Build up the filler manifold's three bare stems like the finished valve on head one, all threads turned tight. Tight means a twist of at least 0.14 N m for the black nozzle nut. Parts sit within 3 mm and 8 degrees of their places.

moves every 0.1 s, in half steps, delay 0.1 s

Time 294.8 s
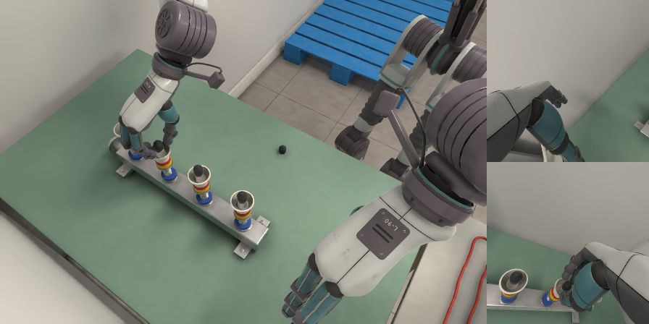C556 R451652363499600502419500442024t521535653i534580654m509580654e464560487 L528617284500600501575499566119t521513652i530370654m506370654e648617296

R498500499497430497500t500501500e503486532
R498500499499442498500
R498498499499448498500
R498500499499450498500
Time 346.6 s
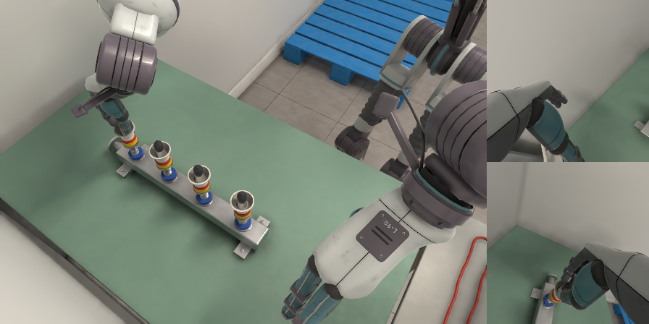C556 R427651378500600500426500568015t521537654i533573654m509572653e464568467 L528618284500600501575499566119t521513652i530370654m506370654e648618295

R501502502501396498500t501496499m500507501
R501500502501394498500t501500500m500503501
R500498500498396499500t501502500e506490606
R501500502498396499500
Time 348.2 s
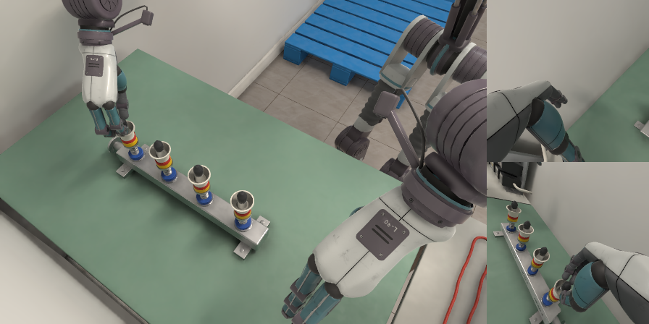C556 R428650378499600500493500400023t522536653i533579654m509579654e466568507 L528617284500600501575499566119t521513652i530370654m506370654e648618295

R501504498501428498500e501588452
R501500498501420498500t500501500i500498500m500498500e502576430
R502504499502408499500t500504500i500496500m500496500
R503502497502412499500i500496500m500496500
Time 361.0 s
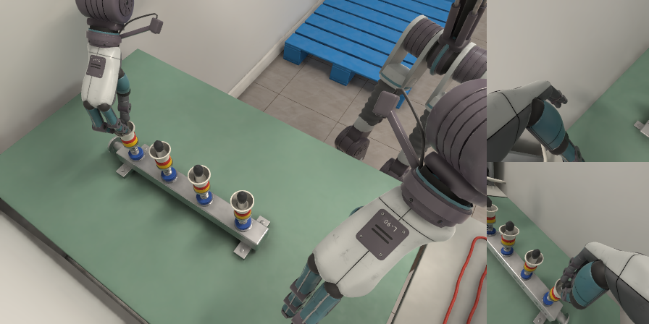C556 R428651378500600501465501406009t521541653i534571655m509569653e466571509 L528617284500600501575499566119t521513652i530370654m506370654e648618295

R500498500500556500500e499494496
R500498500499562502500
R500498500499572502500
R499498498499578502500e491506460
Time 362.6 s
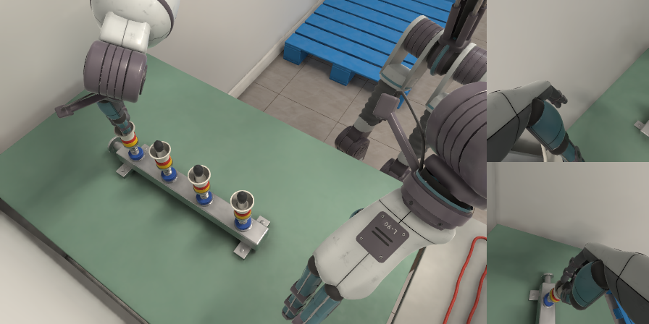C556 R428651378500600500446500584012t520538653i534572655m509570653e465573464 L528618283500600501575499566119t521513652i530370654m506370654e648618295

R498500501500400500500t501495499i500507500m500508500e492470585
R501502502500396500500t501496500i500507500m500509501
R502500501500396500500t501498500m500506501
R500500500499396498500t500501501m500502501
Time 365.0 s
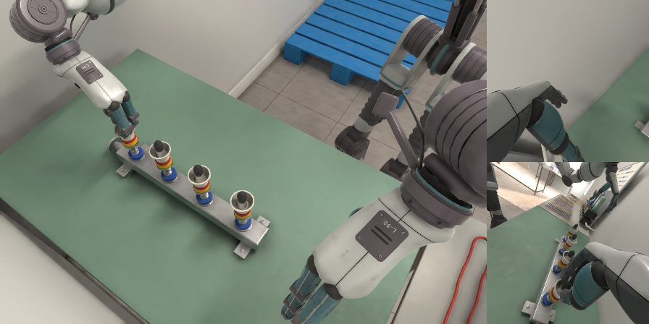C556 R428651378499600499576500435015t521539653i534574655m509574654e466588485 L528618283500600501575499566119t521513652i530370654m506370654e648617296

Ri500494500m500495500
R500500500502506499500i499499500m500495500
R498500499502538501500t500502500i499498500m501500500
R498502501502574501500t501508499i499497499m500499499
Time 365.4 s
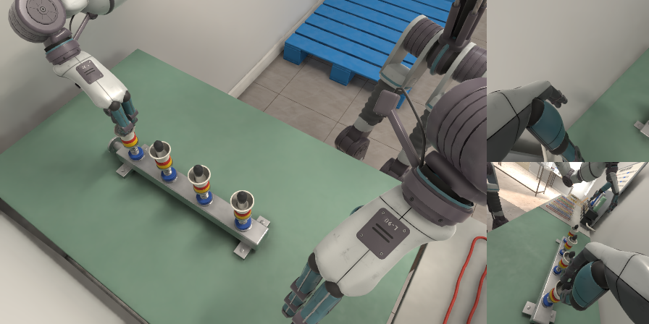C556 R428651378500600500575500434012t521537653i534570655m509570655e466588484 L528617284500600501575499566119t521513652i530370654m506370654e648617296

R499498504498588499500t501513497i499494498m500497498e504480599
R501498504496584501500t502516495i498491496m499495497
R501498502498578501500e506470573
R502498501498570499500t503514496i498489496m499493497
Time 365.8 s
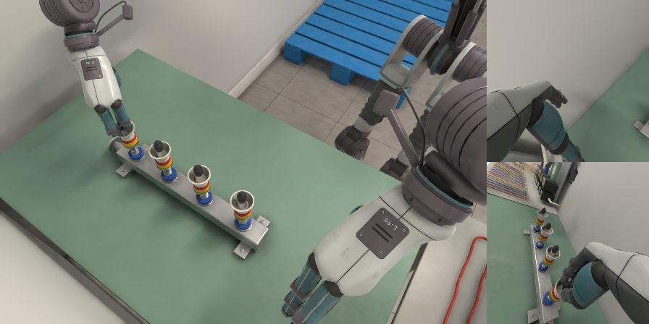C556 R428651378500600501520501402008t520541653i534570655m509569654e467585501 L528617284500600501575499566119t521513652i530370654m506370654e648617296

R502498501498564501500
R499496502498560501500m500494498e504472530
R501496502498560501500
R501498502499562502500e499480510
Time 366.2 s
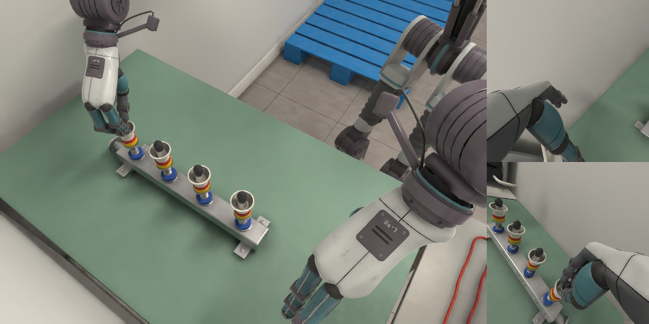C556 R428651378500600501474501404008t520541653i534570655m509568654e467580509 L528617284500600501575499566119t521513652i530370654m506370654e648617295

R502498501500562500500
R502498501500564500500
R500498500499570502500
R500498500499574502500e494508469
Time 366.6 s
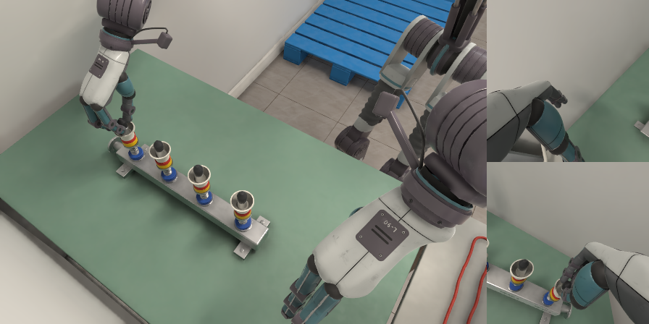C556 R428651378501600501438501422008t520541653i535570655m509568654e467578510 L528618284500600501575499566119t521513652i530370654m506370654e648618295

R500498500499584502500
R500498500501596502500
R500498500502602501500e490514412
R501498498502604501500
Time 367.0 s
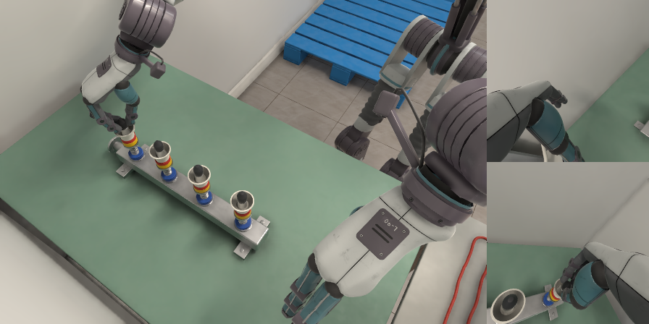C556 R428651379501600499402501482008t520541653i535570655m509568654e466582501 L528617284500600501575499566119t521513652i530370654m506370654e648618295

R501498498502606501500e497518391
R502498501504606501500t504515496
R502498501504606501500t502508498i499495498m500498499e505514391
R502500499504604501500t499500500i500499500m500501500e504478393
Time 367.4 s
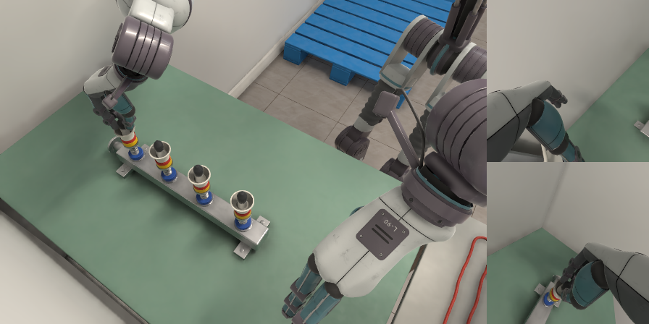C556 R428651379501600498417502556008t520540653i534570655m509567654e465586480 L528618284500600501575499566119t521513652i530370654m506370654e648617296

R501498498504580501500t500499500i500501500e502460415
R500496500504540499500m500501500
R499498502502488499500t501499500i500501500
R498498499500436500500i500501500m500501500e490474549
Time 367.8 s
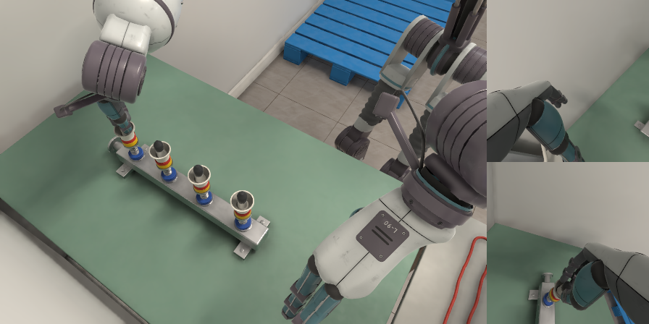C556 R428651379501600500449501586012t519538653i535571655m509569654e466582465 L528618283500600501575499566119t521513652i530370654m506370654e648618295

R498498501499406502500t501495500i500505500m500505500
R499498502499398502500t501495500i499509500m500511500e491470593
R500500500500396500500t501496500i499507500m500511500
R500500500498396499500t501500500m500505500e501480604
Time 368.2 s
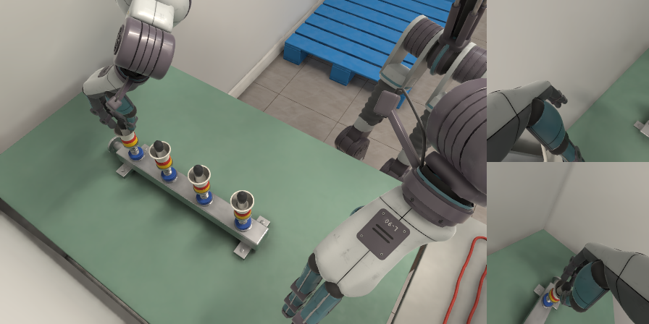C556 R428651379500600501406500535023t520534653i534578655m509577654e464576479 L528617284500600501575499566119t521513652i530370654m506370654e648618295

R500502500498396499500t501502500
R498498499498396499500t501503500e509486596
R499500502498404499500
R499498502497414497500
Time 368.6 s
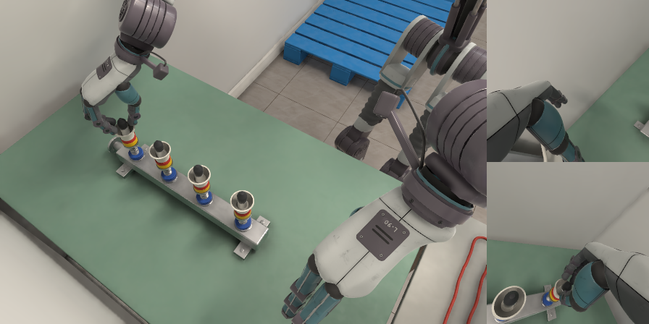C556 R428651378499600502409500460024t521535653i534579655m509580654e465572499 L528617284500600501575499566119t521513652i530370654m506370654e648618295

R500500500497422497500e509490546
R498500499497430497500
R498500499497438497500
R498502499499442498500
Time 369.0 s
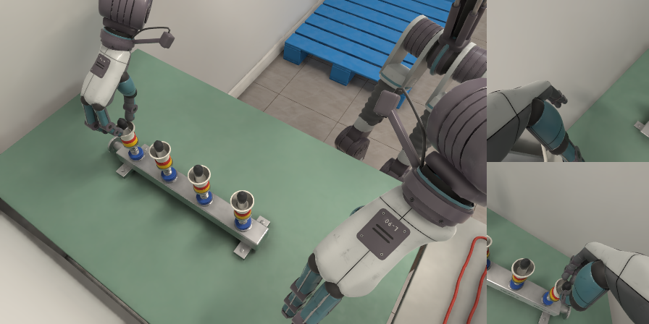C556 R428651378499600502444501417023t521536653i534579655m509580654e466570509 L528617284500600501575499566119t521513652i530370654m506370654e648617296

R498500499499444498500
R498500499499444498500
R498502499499442498500
R499500498499442498500e498544479
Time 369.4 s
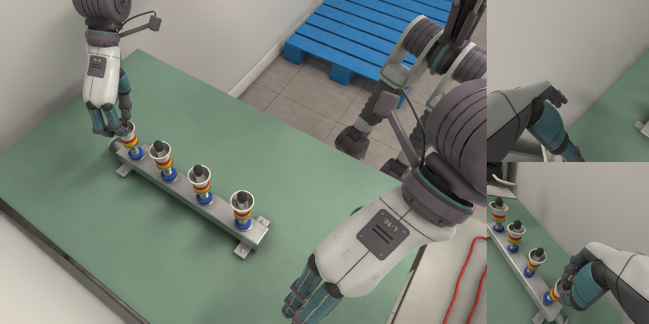C556 R428651378499600501484501401023t521536653i534579655m509580654e466571509 L528617284500600501575499566119t521513652i530370654m506370654e648617296

R501500496501438498500e501568469
R501502498501428498500e502582451
R501500498501420498500t500502500i500496499m500499500e502578428
R500506500502412499500t500505500i500493499m500496500
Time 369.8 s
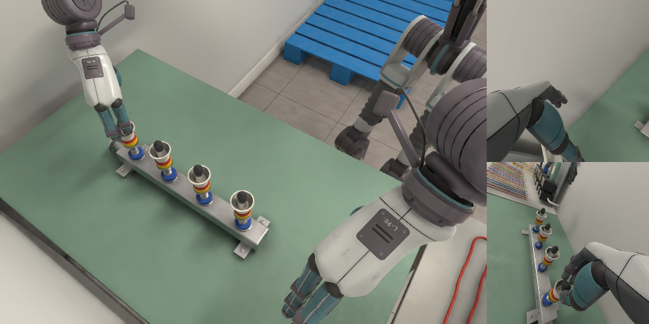C556 R428651378499600499534500406023t521536653i534579655m509580654e466584502 L528617284500600501575499566119t521513652i530370654m506370654e648618295

R502504499502410499500
R501498496503440497500t500505500i500495500m500496500
R503498497503476497500t500500499i500496500m500496500
Rt500500499i500496500m500496500
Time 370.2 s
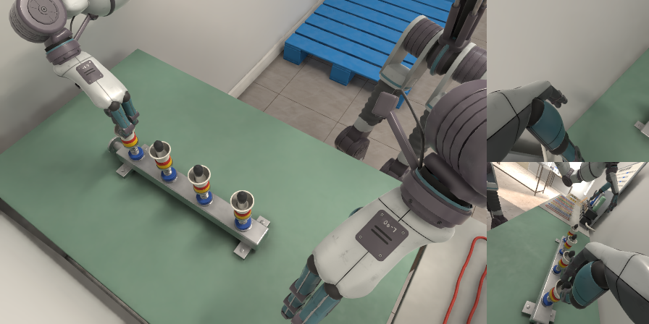C556 R428651378500600499576500434014t522539654i534572655m509575654e466591485 L528618283500600501575499566119t521513652i530370654m506370654e648617295

Ri500501500m500496500
R500500500502502501500m500496500
Rm500496500
R498502499502524501500m500496500
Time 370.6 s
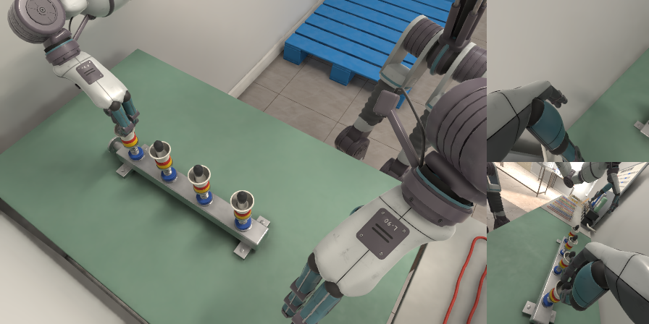C556 R428651378500600500576500435013t522537653i534572655m509570654e466591483 L528617284500600501575499566119t521513652i530370654m506370654e648618295

R498500501500564500500m500495500
R499498504500588500500i500499500m500501500e506488602
R500496506498588501500t500508499i499496499m500499499e505472595
R501498504498580501500t501514497i498493498m500495497
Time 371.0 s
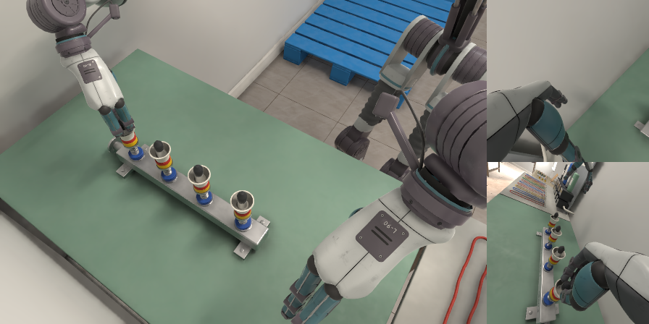C556 R428651378500600502538502408012t521538653i534573655m509569655e467590495 L528617284500600501575499566119t521513652i530370654m506370654e648618295

R502500501496572501500t502517495i498491497m499492496
R500500500496566501500m499491495e505478547
R500498500498562501500t502516495i499491497m499490496
R500498500498562501500m500491496e500474523
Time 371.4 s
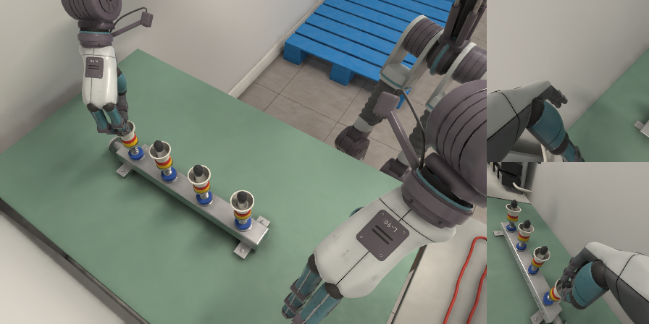C556 R428651378500600501487501401008t521541653i534571655m509568654e468585508 L528618284500600501575499566119t521513652i530370654m506370654e648617296

R500498500498562499500i498491497
R500500500500562500500
R500498500499564502500
R500498500499572502500e497506482
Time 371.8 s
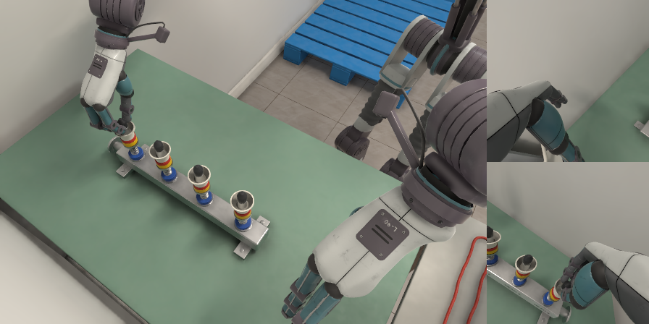C556 R428651378501600501444501417008t521541653i534571654m510567654e468582511 L528617284500600501575499566119t521513652i530370654m506370654e648618295

R500498500500578500500
R501500498502586501500
R501500498502596501500e490516428
R501500498502602501500
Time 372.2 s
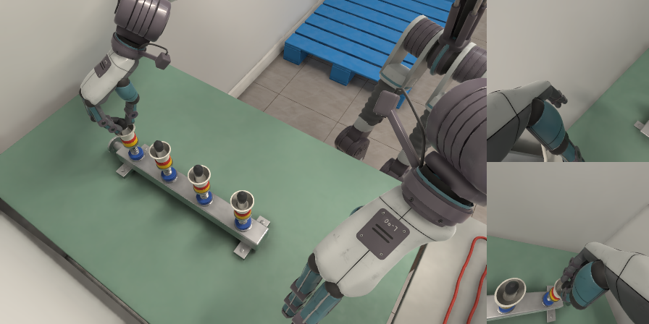C556 R428651379501600500411501455008t521541653i534571655m510567654e467584505 L528617284500600501575499566119t521513652i530370654m506370654e648618295

R499500498502604501500e494520398
R500500500504606501500t503518495m499493497
R500500500504606501500e503524388
R501500498504604499500t502509498i499496499m499497499e503504388
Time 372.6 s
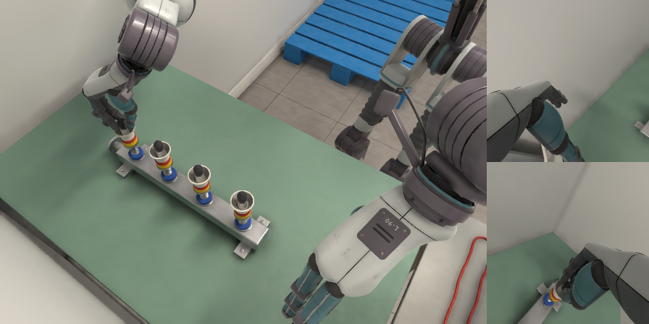C556 R428651379501600498405501530008t521540653i534570654m510567654e466589486 L528617284500600500575499566119t521513652i530370654m506370654e648617295

R501500498504604499500t500500499i500501500m501500500e500466392
R501500498504582499500t500499500m500501500e499450416
Ri500501500e498462456
R498498499502486499500t501500500i500501500m500500499
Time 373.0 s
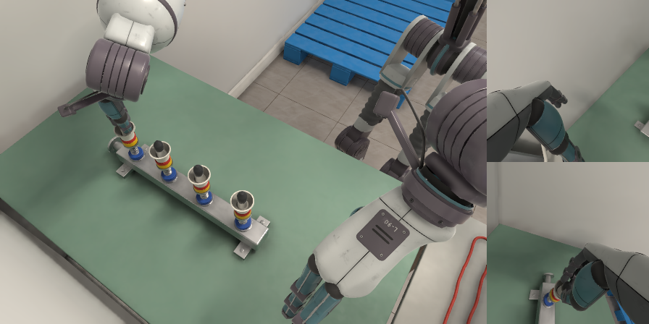C556 R428651379500600499450500586012t520538653i534571654m510569655e466585466 L528618284500600501575499566119t521513652i530370654m506370654e648617295

R498500499501436498500t501500500i500502500m500501499e490472547
R498500501501406498500t501496500i500505500m501505499
R498498499501396498500t501495500i500507500m500511500e491468593
R500502500501396498500t501495500m500512500
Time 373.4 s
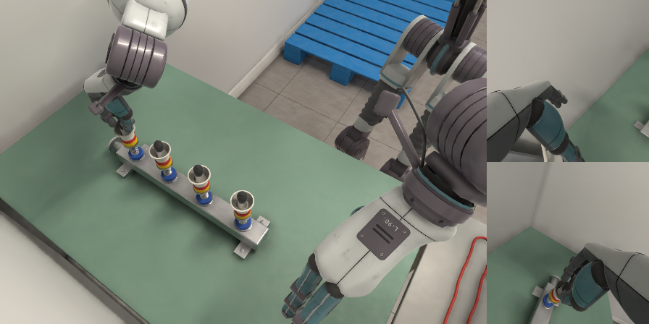C556 R427651379500600500415500553018t521535653i534575654m510572654e465579474 L528617284500600501575499566119t521513652i530370654m506370654e648617295

R500500500500394500500t501499500m499506501e500478606
R502502501498394499500t500502500
R502500501498394499500t500504500m500498500e509486598
R501498502498402499500
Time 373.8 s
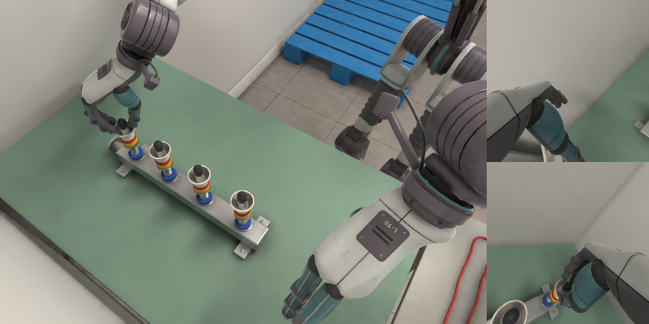C556 R428652378500600501402500478026t521534653i534579654m509581655e464574494 L528618284500600501575499566119t521513652i530370654m506370654e648618295

R501498502499412498500m500499500
R499500502499420498500e509490546
R498500499499428498500
R498500499499436498500
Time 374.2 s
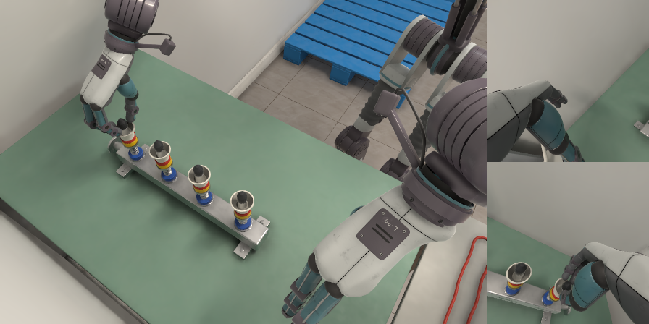C556 R428651378499600502434501424023t521536653i534579654m509579654e466572507 L528617284500600501575499566119t521513652i530370654m506370654e648618295

R500502500499440498500
R498500499498442499500
R498498499498442499500e498506491
R499498498499442498500
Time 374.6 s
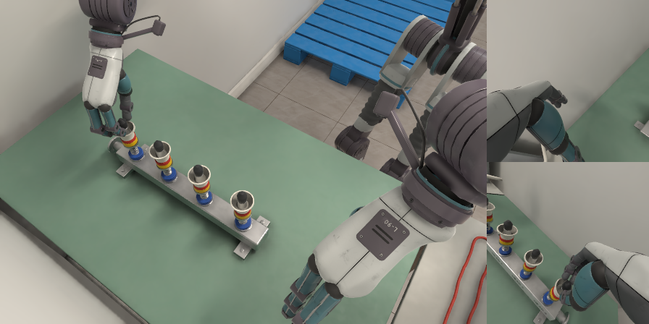C556 R428651378499600501468501405023t521536653i534579654m509579654e467571509 L528618284500600501575499566119t521513652i530370654m506370654e648618295

R501500498499442498500e500546479
R501502498501436498500e501576469
R500504500501428498500e503586449
R501502498501420498500t500502500i500499500m500498500e503580426
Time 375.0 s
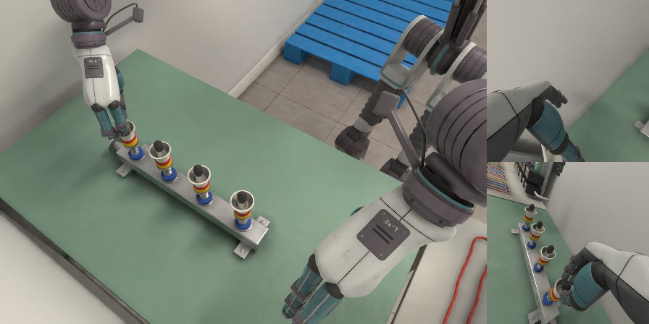C556 R428651378499600500512501401023t521536653i534579654m509579654e466580505 L528617284500600501575499566119t521513652i530370654m506370654e648618295

R501500498501410498500t500505500i500495500m500495500
R503504497502408499500m500495500
R502500494502438499500t500505500i500495500m500495500
Rt500499500i500495500m500495500
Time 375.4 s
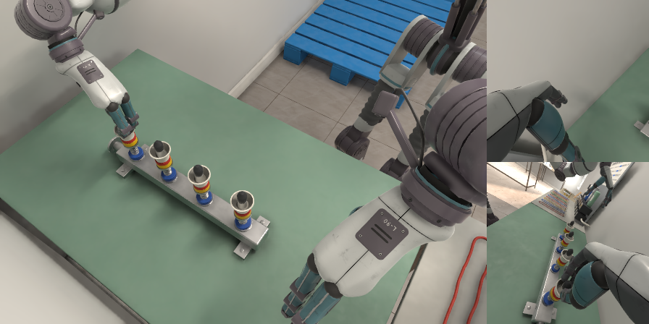C556 R428651378499600499573500431015t522539654i534575655m509575655e467591487 L528618284500600501575499566119t521513652i530370654m506370654e648617296

Ri500495500m500495500
Ri500499500m500495500
Rm500495500
Rt500503500i499498500m500499500
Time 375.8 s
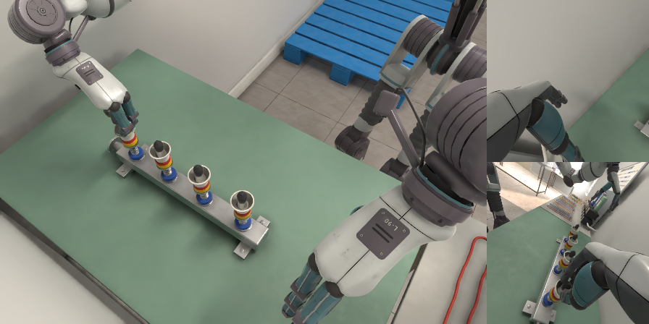C556 R428651378499600500576500435012t521538654i534572655m509569655e467591483 L528617284500600501575499566119t521513652i530370654m506370654e648617296

R500500500500506500500t500508498i499495499m500498498
R499500502500542500500t501514496i499493498m499496497
R499498504500580500500t501515496e503494595
R499498504498590499500i499493497m499496498e504478601
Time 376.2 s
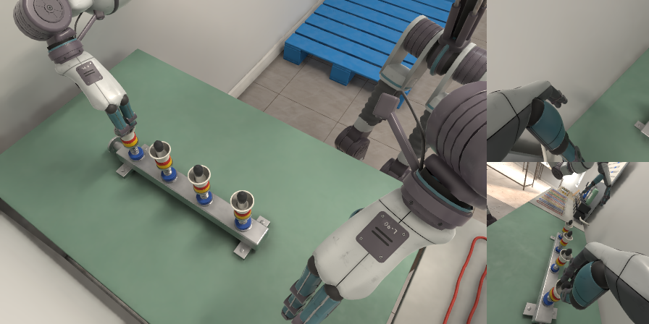C556 R428652378499600501560501420009t521540653i534571655m509567654e467592487 L528618283500600501575499566119t521513652i530370654m506370654e648617296

R501498502498584501500t503515496i498492497m500495498
R502498501498576501500t503515495i498490496m500494497
R502498501498570501500t503516495m500493497
R502498501498564501500e505476541
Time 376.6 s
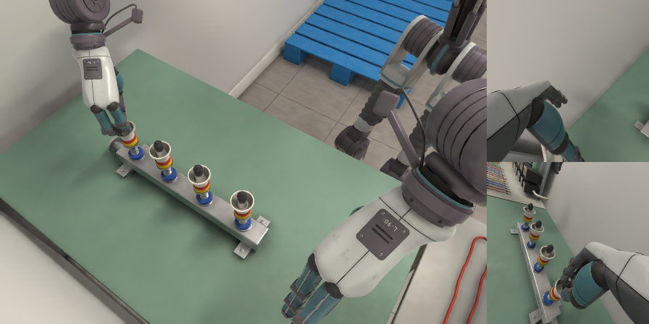C556 R428652378500600501504501400008t520541653i534571655m509568654e468587505 L528617284500600501575499566119t521513652i530370654m506370654e648618295

R502496501498562501500t504516495e502468530
R501498502498562501500
R502498501500564500500
R500498500500566500500
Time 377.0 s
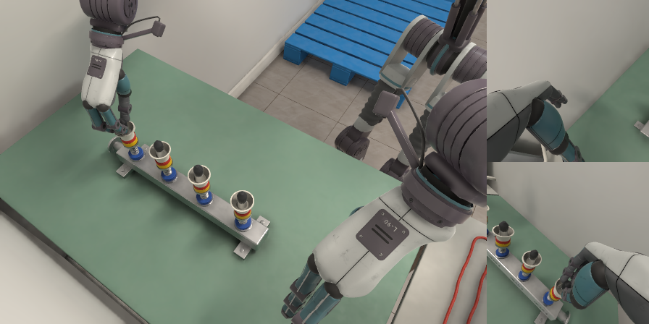C556 R428652378500600501464501407007t520542653i535571655m509568654e468583511 L528617284500600501575499566119t521513652i530370654m506370654e648617296

R500498500499568502500e497500489
R500496500499576502500
R501496498501582502500
R499498498501592502500t507516495i497489496e489516436
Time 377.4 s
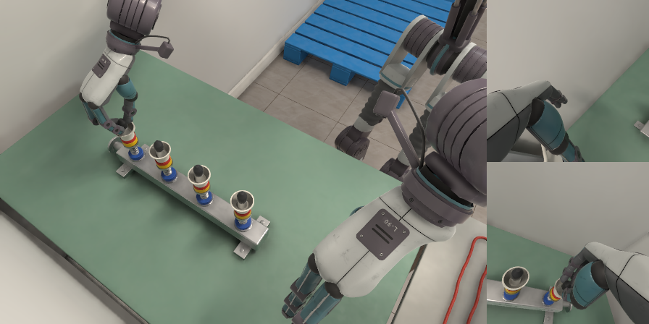C556 R428652379501600500418501443007t518542653i535571654m509567654e468583509 L528617284500600501575499566119t521513652i530370654m506370654e648617295

R499498498502602501500
R500496500502608501500e492520400
R501496498504608501500t511517495i497491497
R499498498504608501500e501524384
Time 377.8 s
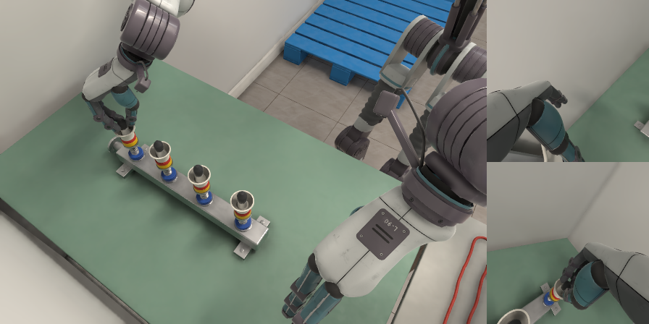C556 R428652379501600498401502513006t516542652i535569654m509567654e466588494 L528617284500600501575499566119t521513652i530370654m506370654e648618295

R501498498504608501500e503508384
R501498498504578501500t515517495m499496498e502492413
R499498498506536502500
hold
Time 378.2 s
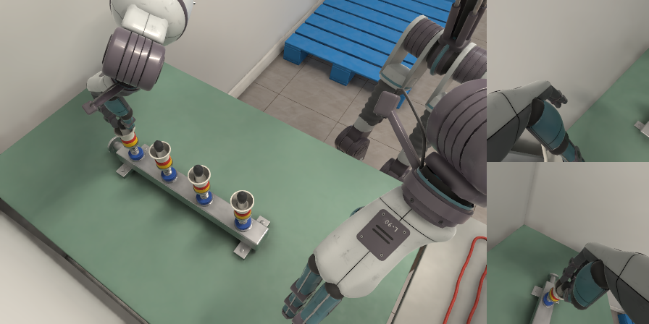C556 R428651379500600498426501568005t516542652i534570655m509566653e467590474 L528617284500600501575499566119t521513652i530370654m506370654e648617296

R496498499502502499500t515517495i497489496
hold
Rt512515496i497490496m500497499
R496498499500500500500t506507499i499495499m500499500e496492499
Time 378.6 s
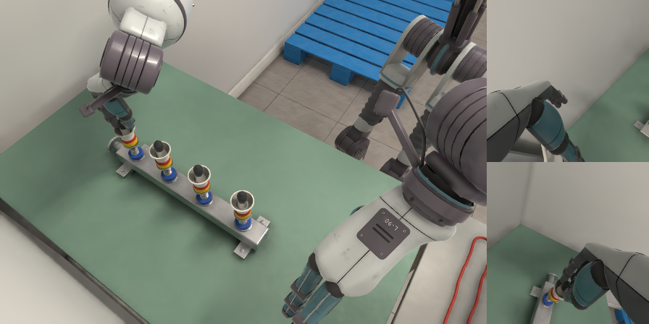C556 R428651379500600500429500570005t516542652i534570655m508565653e467590472 L528617284500600501575499566119t521513652i530370654m506370654e648617296

Rt501500500i501500500m500501500e496484499
R497498497500500500500t500499500i500501500
R497498497500498500500m500501500e497480497
R497502497501468498500t502500500i499502500m500501500e492474527
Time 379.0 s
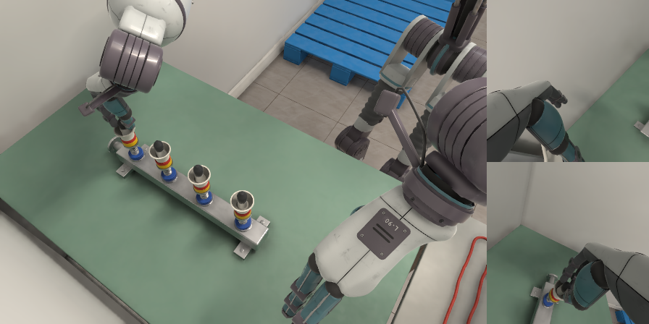C556 R428651379500600500429500570009t514540652i535571655m508567653e466588472 L528617284500600501575499566119t521513652i530370654m506370654e648617295

R497500497500426500500t502499500i500502500m500502500
R498500499500400500500t503495500i500507500m500508500
R498498499500392500500t505492500i500509500m501514501
R498498499500392500500t504494501m501515501
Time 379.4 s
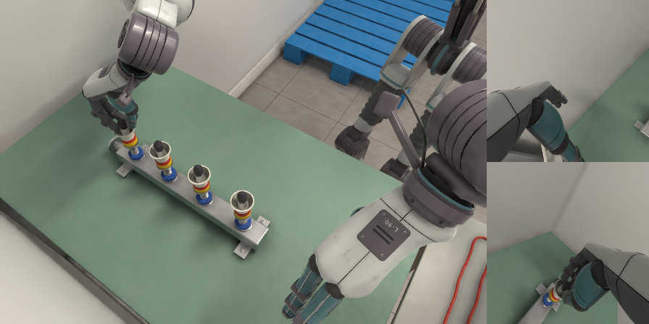C556 R428651378500600501403500522016t517537652i534575655m508571653e465583484 L528617284500600501575499566119t521513652i530370654m506370654e648618295

R500500500498392499500t503498501m501507501
R500500500498398499500t502502501e512482589
R500498500498406499500t501503500i499500500
R500498500496416499500t501502500m500499500
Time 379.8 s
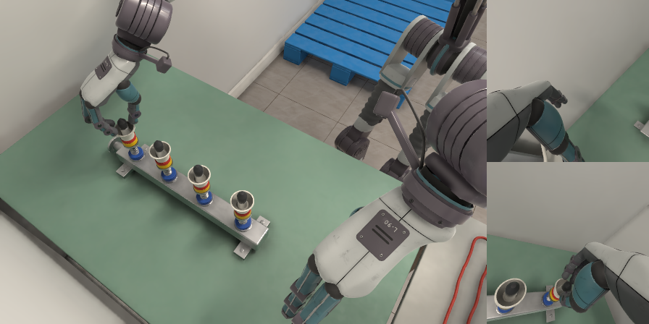C556 R428652378500600502410501456028t520533653i534581655m509582654e466580503 L528618284500600501575499566119t521513652i530370654m506370654e648618295

R499502502497426497500
R498500501499432498500e503488520
R498498499498438499500
R498498499498458499500
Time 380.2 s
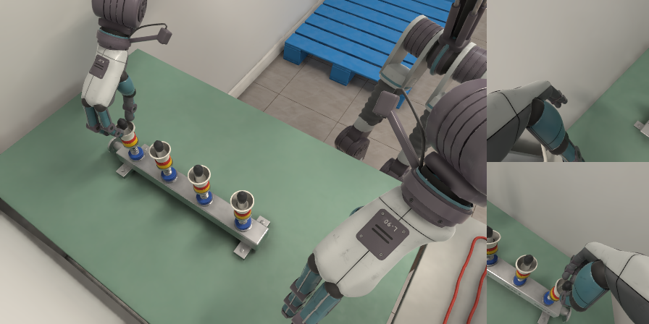C556 R428651378500600501453501412026t521535653i533581655m509581654e467577510 L528617284500600501575499566119t521513652i530370654m506370654e648618295

R498500499498482499500
hold
hold
R502500501t500502500i500498500
Rt500505500i500495500m500496500
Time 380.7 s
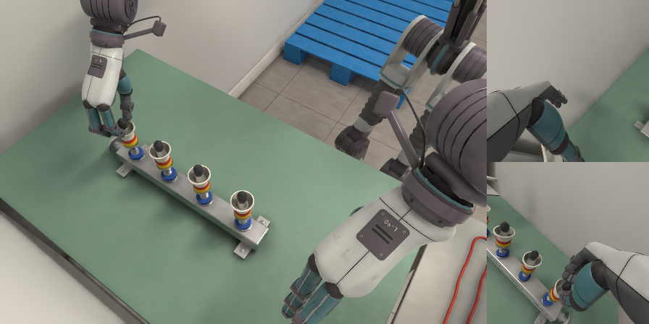C556 R428651378500600500465500406026t521535653i533581655m509581654e467577511 L528617284500600501575499566119t521513652i530370654m506370654e648618295

Rt500505500i500494500
R500498500t500505500i500494500m500495500
Rt500501500i500494500m500495501
Ri500494499m500495500
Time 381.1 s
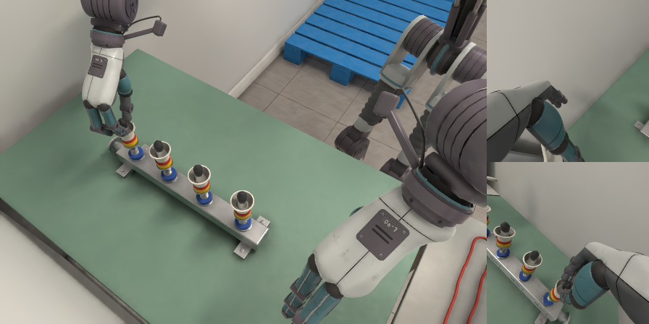C556 R428651378500600500465500406017t521539654i533576655m509577654e467577511 L528617284500600501575499566119t521513652i530370654m506370654e648618295

Ri500494500m500495500
Ri500499500m500494500
Rm500495500
Rt501512497i499494498m500496498
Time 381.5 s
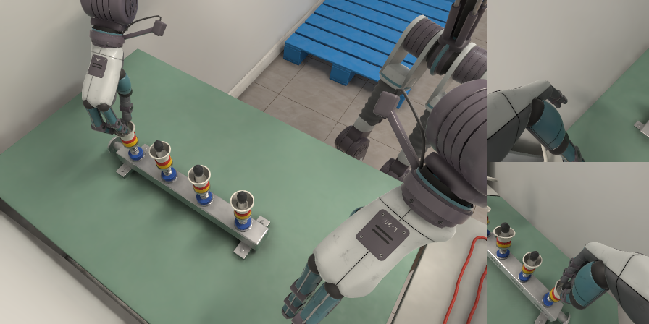C556 R428651378500600500465500406012t521538654i534570655m509571655e467577511 L528617284500600501575499566119t521513652i530370654m506370654e648618295

Rt502520494i498490496m499494495
Rt502522493i498489496m499493495
R502500501m499492496
hold
